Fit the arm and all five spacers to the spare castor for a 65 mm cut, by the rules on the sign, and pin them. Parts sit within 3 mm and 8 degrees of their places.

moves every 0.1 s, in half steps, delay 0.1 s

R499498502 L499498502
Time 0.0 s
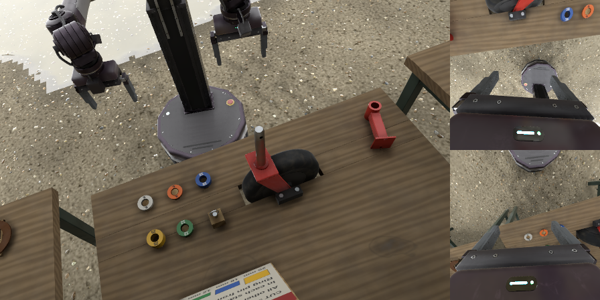C557 R398656395500600500599500511110e373614480 L491642411500600500401500489110e536545463

B502501501
B508502505
R498500501 B515504510
B522507514
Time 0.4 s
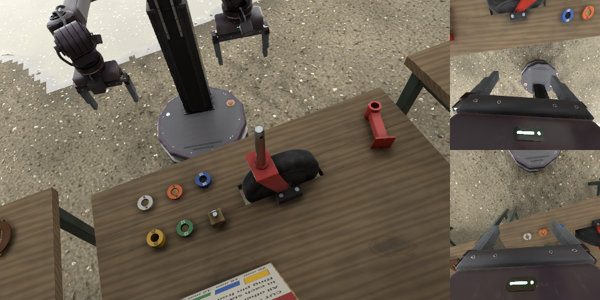C557 R401655392500600500599500513110e375614476 L493642410500600500401500487110e538545462

B529509518
B535511522
B540512525
B543513527
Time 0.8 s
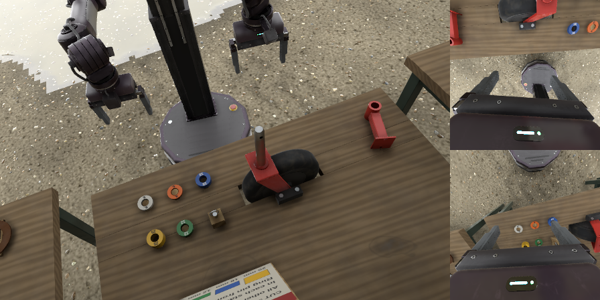C557 R413656378500600500598500518110e381614464 L505642402500600500402500482110e544545457

B545514528
B545514529
B545514529
L497498503 B544514529
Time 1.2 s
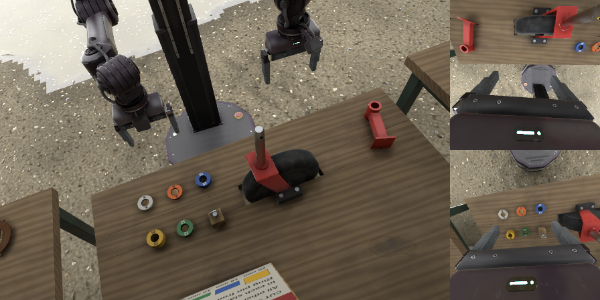C557 R434656360500600500596500527110e394614443 L523642391500600500404500473110e558545450

B542513527
B538512524
B534510521
B528508518
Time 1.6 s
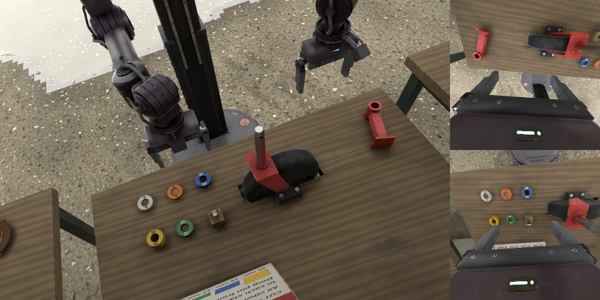C557 R455656344500600500594500534110e409614424 L541643383500600500406500465110e571545444

B521506514
B514504509
B507502504
hold
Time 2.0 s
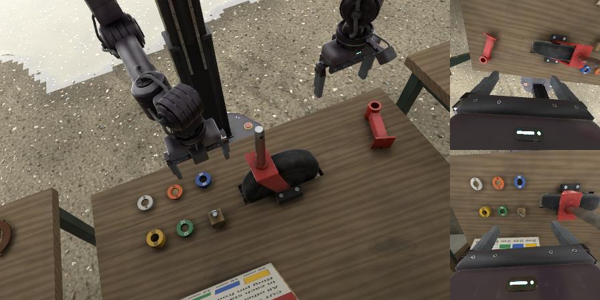C557 R465656338500600500593500538110e417614414 L550642379500600500408500462110e579545441

hold
R494500500498494499460 L508502506500502500470
R490502495493486496500 L524510510500506500500
R486504489488476493500 L540522515500508500500
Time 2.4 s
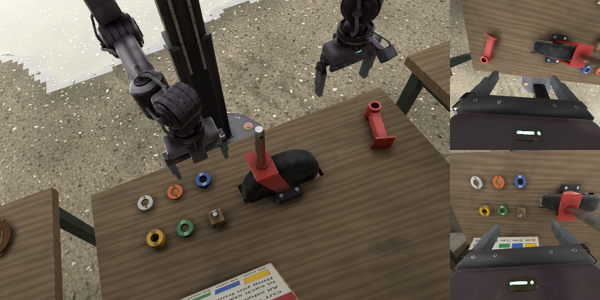C557 R464656338501600498591500541110e417614414 L551643380500600500407500463110e579545442

R480506489485466492500 L552532522500510500500
R471508488481458491500 L562544528500514500500
R467512487474452491500 L567556530499516498500
R466514485471450492500 L565566531499516498500
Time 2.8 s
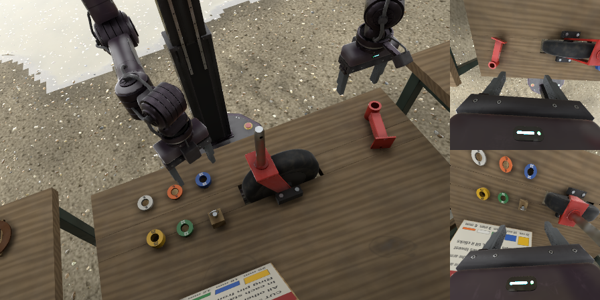C557 R459658335509599487576502564075e412616418 L564652385499600500404500472080e581547448

R466514483471450494500 L562570528500514500500e498518501
R466516483472452496500 L557574525500514500500e496518493
R466518483470452498500 L554576522498514499500
R466520483467452501500 L550580523499514498500
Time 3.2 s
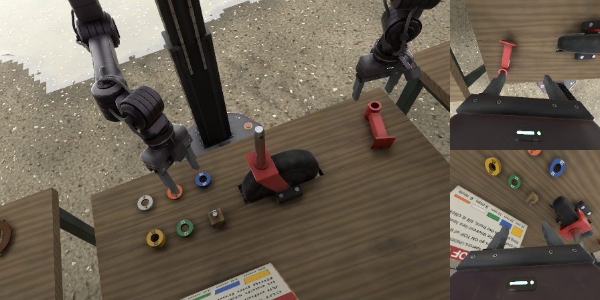C557 R452662331522592469543520588070e393616422 L579670391500600500401500484080e580553449

R466520485466452504500 L548582521499514498500
R464522485467452508500 L544586521499512498500
R464522485467454508500 L539586520498512501500
R465526487467456510500 L534578515498512501500
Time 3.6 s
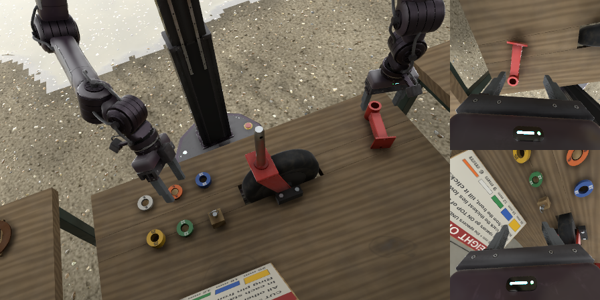C557 R444667327531584456508544589070e369608418 L590690396500600500400500494080e576564444

R467526487466456512500 L526564511499512498500
R467526487465456516500 L515546508499508498500
R465528487466456518500 L508530506499504498500
R465530487466458520500 L503514503
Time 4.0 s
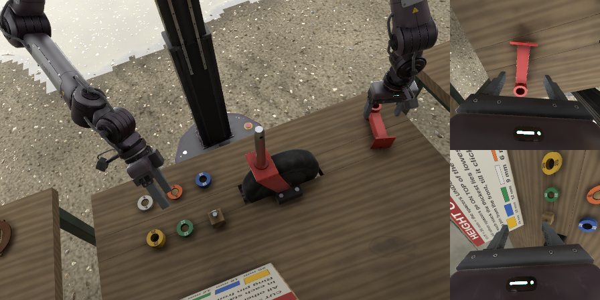C557 R438672325537577448477562575070e360601416 L594701397500600500400500501080e572571440

R465532487467458522500
R468534489467458524500 L499498502500500500500
R468534489467460524500
R468534491468460526500
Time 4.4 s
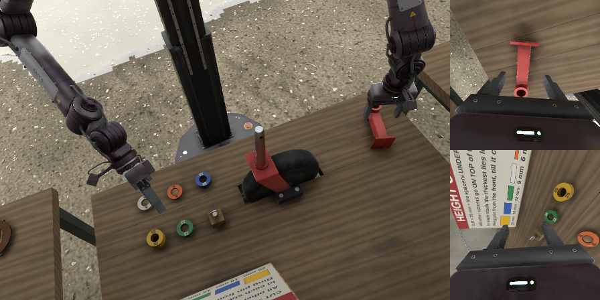C557 R431680322542570442446570546070e355596412 L594702397500600500400500501080e570573439

R470536490469460530500
R471538492472460531500
R471538492472462531500
R471538492472462533500
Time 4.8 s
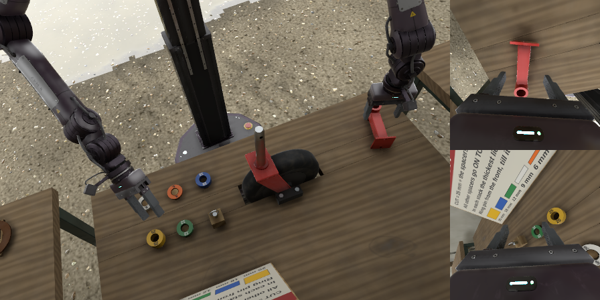C557 R424688319545566440422561510070e354595407 L594702397500600500400500501080e570573439

R473538493472460533500
R475538493474460533500
R478540496475462534500
R478540496475462536500
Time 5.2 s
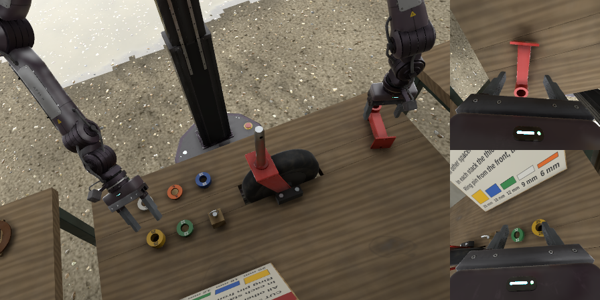C557 R419697317546566440411538474070e357595402 L594702397500600500400500501080e570573439

R480538495477462534500
R482534497480464531500
R485528498483470526500
R491518498489480518500
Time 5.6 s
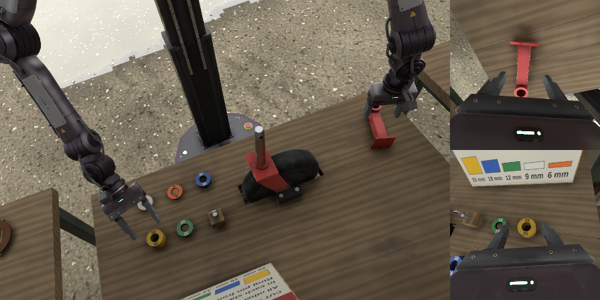C557 R415705316546567442417509445070e361597397 L594702397500600500400500501080e571573439

R494512500493486512500
hold
R499500502
R499500504500500500500
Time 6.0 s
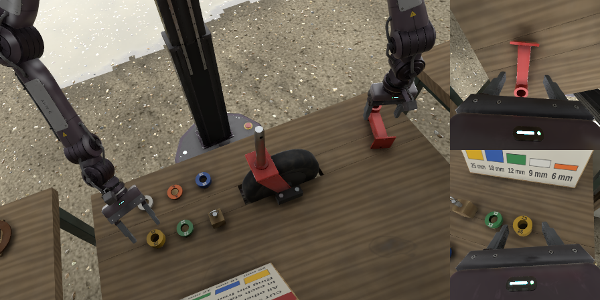C557 R414708316546568443422500438070e364598395 L594702397500600500400500501080e571573439

hold
R501498502
hold
L499496502
hold
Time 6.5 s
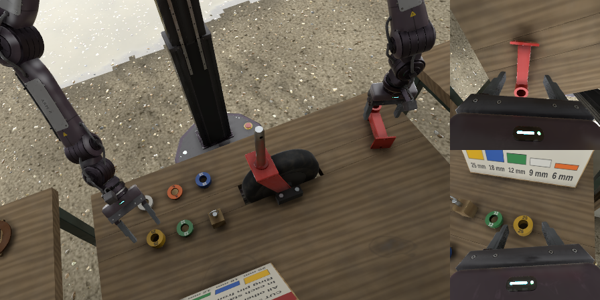C557 R414708316546568443422500438070e364598395 L594702397500600500400500501080e571573439

hold
hold
R507512496
R518526489
R523534485
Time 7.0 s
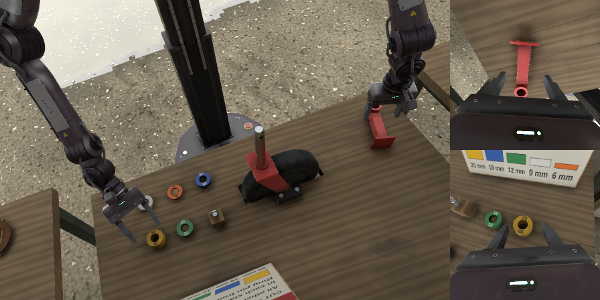C557 R414709315546568443422500438070e365598395 L594701397500600500400500501080e571573439

R519534486
R512528492
R504518499500500500470 L499498504
R498512501
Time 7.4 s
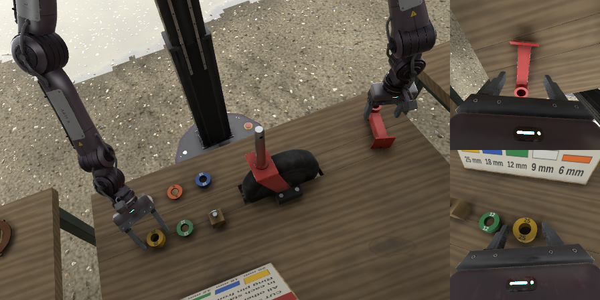C557 R418716312546568443422500437070e378604392 L594702397500600500400500501080e571573439

R498508501
hold
L498498501
hold
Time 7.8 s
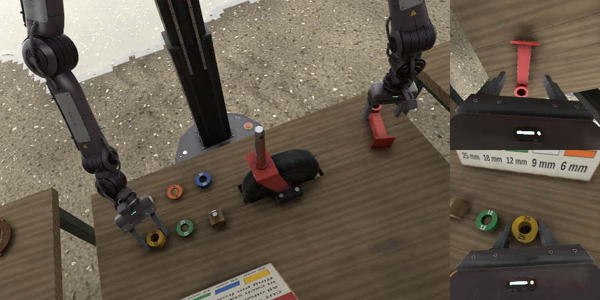C557 R419719312546568443422501437047e382605391 L594701398500600500400500501080e571573440

hold
hold
R499498502500500500493
R499498502500500500504
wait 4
R501496502
hold
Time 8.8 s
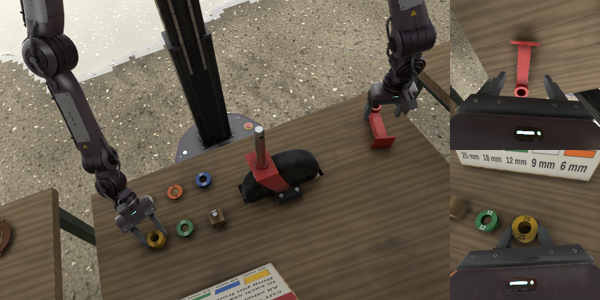C557 R418719312546568443422500437046e382605391 L594701397500600500400500501080e571573440

hold
hold
R499472502
R501446504
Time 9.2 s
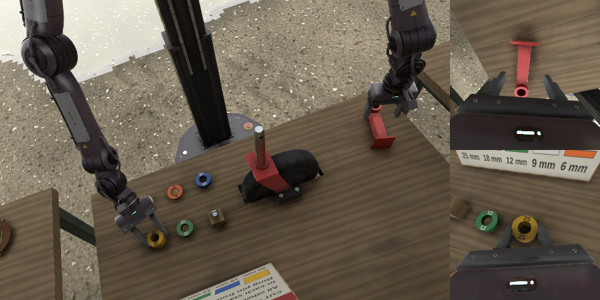C557 R419718312546568443422500437046e382605391 L594702397500600500400500501080e571573440

R508432512
R523428520
R541426532
R558428541e459476518
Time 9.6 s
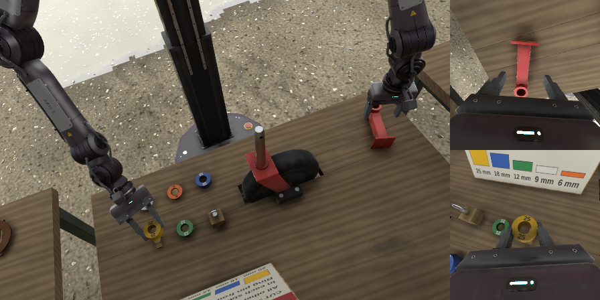C557 R423701316545569443422500438046e361595394 L594701397500600500400500501080e571573440

R566430547e472482517
R568432549e478486511
R566434549e483490505
R564436548e488492503
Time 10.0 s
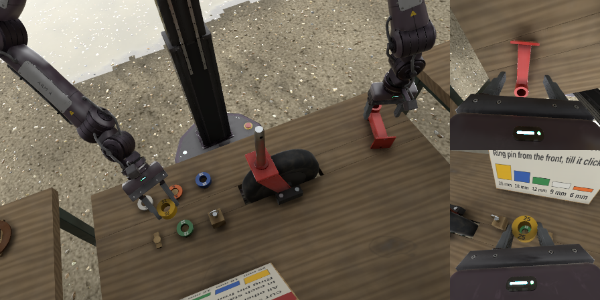C557 R436688325546569443422500438046e356592397 L594702398500600500400500501080e570573439

R565436550
R565434550
R564434548
R564436548
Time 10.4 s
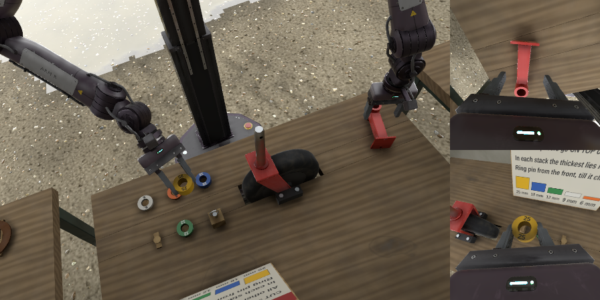C557 R451674335546568443422500438046e354591398 L594701397500600500400500501080e571573439

R566436549
R566434549
R564434548
R564436548
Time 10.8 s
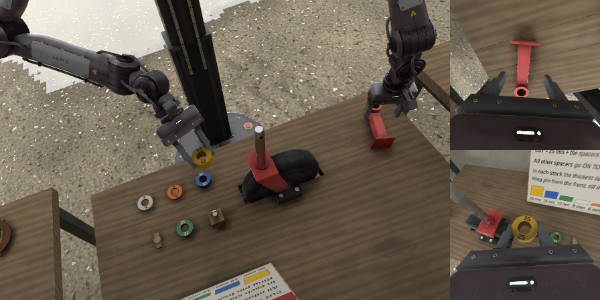C557 R465660346546568443422500438046e357593399 L594701398500600500400500501080e571573439

R565438550
R564438548
R561438545
R558442543e565520460
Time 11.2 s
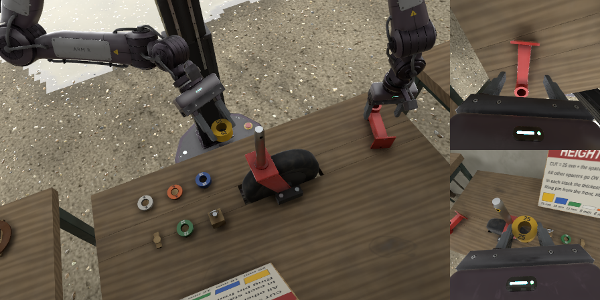C557 R482645357546568443422500438046e368601398 L594702398500600500400500501080e571573439

R549450538e567502437
R538460529e558488433
R520478517
hold
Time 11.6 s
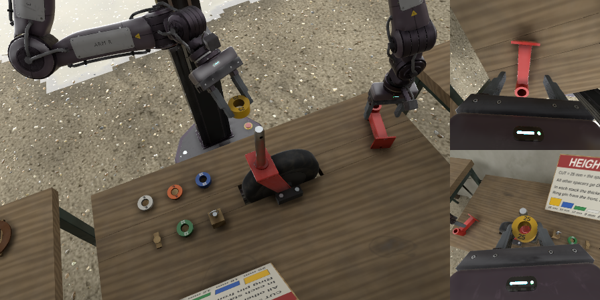C557 R490636363546568443422500437046e378601387 L594702397500600500400500501080e571573439

hold
hold
hold
hold
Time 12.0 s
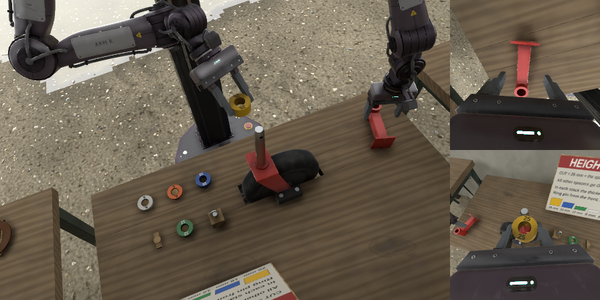C557 R490636364546568443422500438046e380600385 L594701398500600500400500501080e571573440

R513500482
R529500462
R535502456
R535504456
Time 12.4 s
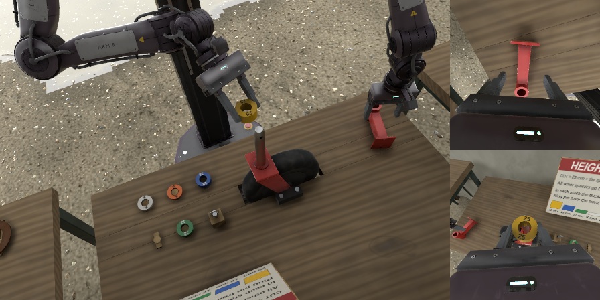C557 R495637358546568443422500438046e381602387 L594702398500600500400500501080e571573439

R524510468
R512516484
R503520495e509508510
R498524501e507506510
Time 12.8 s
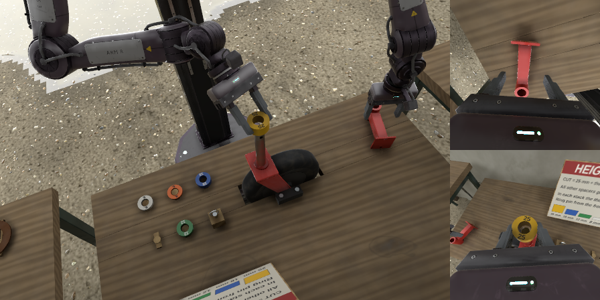C557 R500641351546568443422500438046e386606391 L594702398500600500400500501080e571573440

R497536503e505506509
R497548503e505506509
R498566501e508508512
R498580501e513510515
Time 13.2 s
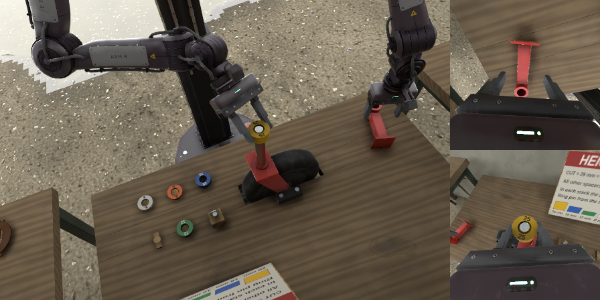C557 R500649351546568443422500438046e386607393 L594702398500600500400500501080e571573440

R497586503e515510516
R497586503e519510515
R496582501e522510512
R497574503e524510512
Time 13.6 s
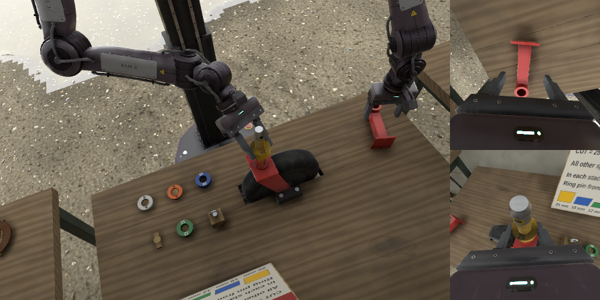C557 R500669351546568443422500438046e389609396 L594702398500600500400500501080e571573439

R497554503
R497532503500500500524
R496516501
R498508501
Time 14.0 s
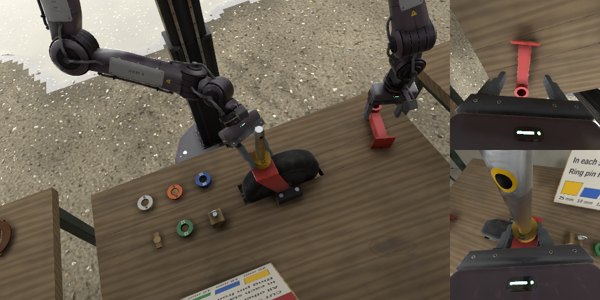C557 R500680352546568443422500438046e392610398 L594702398500600500400500501080e571573439

hold
R498500501
hold
hold
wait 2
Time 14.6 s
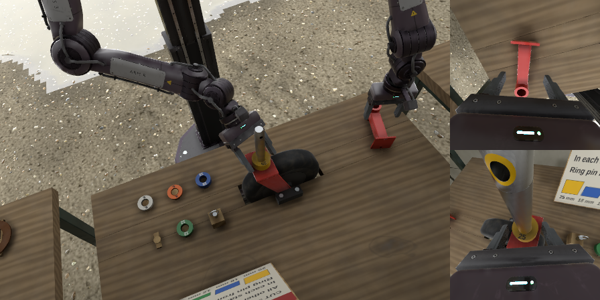C557 R500680351546568443422500438070e393610398 L594702398500600500400500501080e571573439

hold
hold
R494498502
hold
R496500501
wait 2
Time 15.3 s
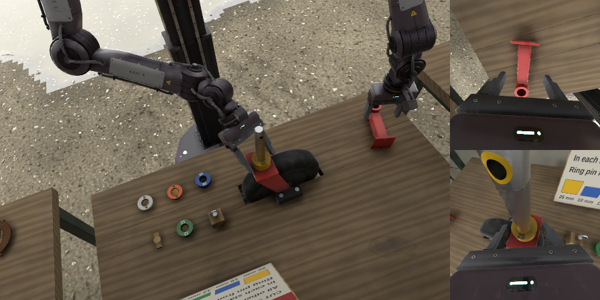C557 R500681351546568443422500438070e393610398 L594702398500600500400500501080e571573439

R481496522
R464492542
R449492554
R438494553
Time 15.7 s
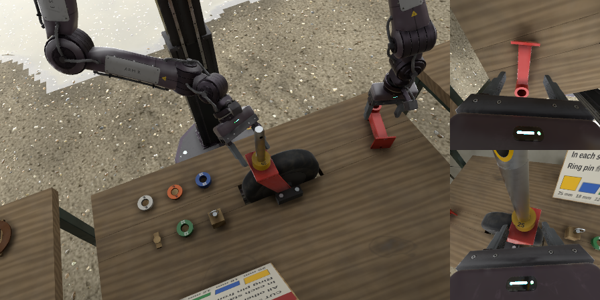C557 R495680357546568443422500438070e389610399 L594702397500600500400500501080e571573439

R421504538
R406512515
R401520498
R404524491
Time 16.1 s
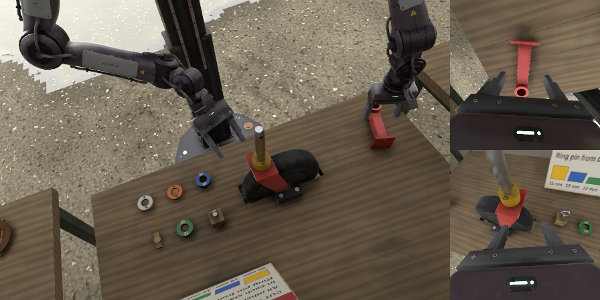C557 R477681364546568443422500438070e375606401 L594701398500600500400500501080e571573439

R404526486
R404528484
R405532482
R408534477
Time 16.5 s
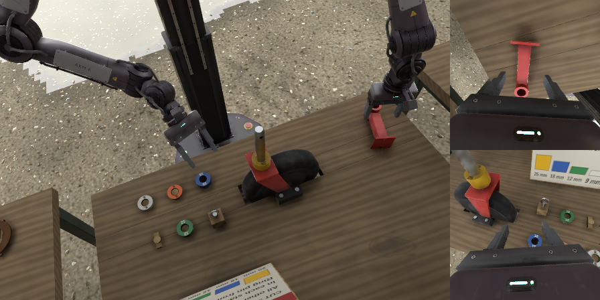C557 R456687361546568443422500437070e362598401 L594701398500600500400500501080e570573439

R410534476
R410534476
R409534474
R409534474
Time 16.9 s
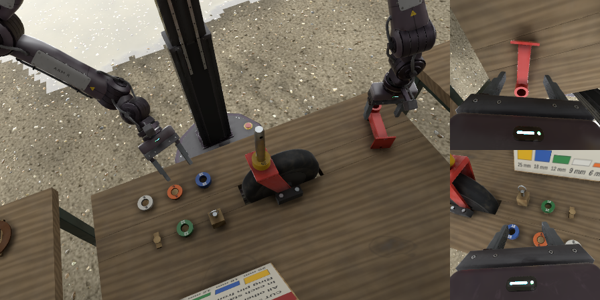C557 R436695355546568443422500438070e354592400 L594701398500600500400500501080e570573439

R409536474
R409534474
R410534476
R412532478
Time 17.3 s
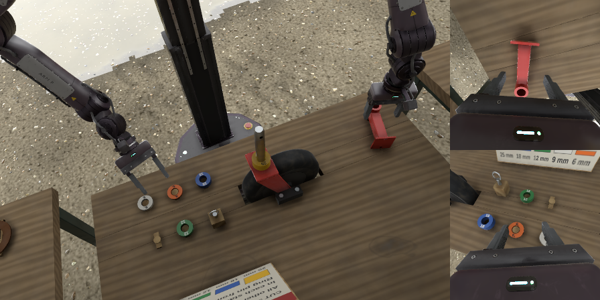C557 R414704349546568443422500437070e351589401 L594701397500600500400500501080e570573439

R428526481
R447518488
R472508496
hold
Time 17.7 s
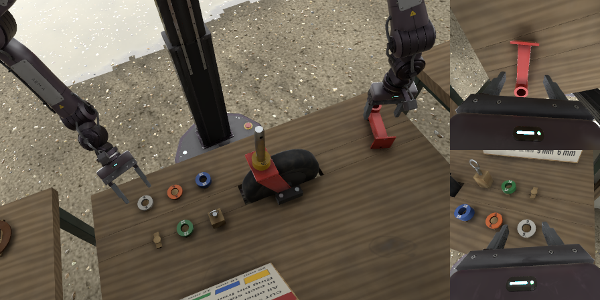C557 R402708346546568443422500437070e352589401 L594701397500600500400500501080e570573439

hold
R501500502
hold
R500502500
R507512494
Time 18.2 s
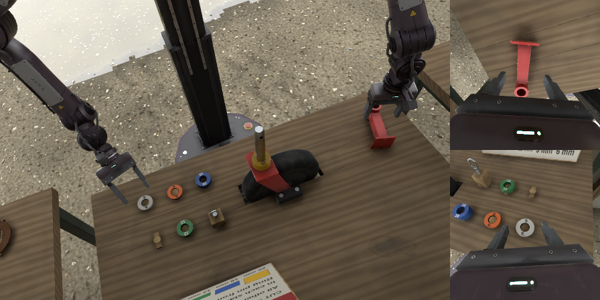C557 R402708345546568443422500438070e352589401 L594701397500600500400500501080e570573439

R513524488
R517532487
R515534487
R508528493
